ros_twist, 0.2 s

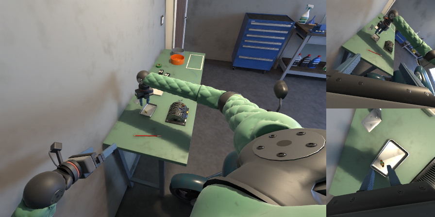R 844 -419 90, 7 4 -100, -14 -99 -4, 36. L 524 -51 281, 48 -76 -43, -64 -64 42, 110. Camera 129 -52 798, 58 -43 -69, -59 -81 0

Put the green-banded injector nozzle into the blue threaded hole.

right_twist: {linear: {x: 0.013, y: 0.007, z: -0.092}, angular: {x: -0.07, y: 0.61, z: 0.23}}
right_gripper: {position: 0.036}
left_twist: {linear: {x: 0.000, y: 0.000, z: 0.000}, angular: {x: 0.00, y: 0.00, z: 0.00}}
left_gripper: {position: 0.110}
